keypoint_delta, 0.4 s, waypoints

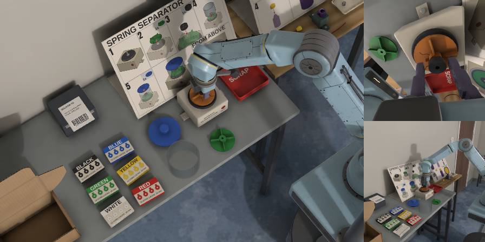R 6 1633 925, -1 100 -1, -46 1 89, 38. Camera 2521, -4 89 45, 100 4 0

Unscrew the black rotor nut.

R484500500446499495552500506
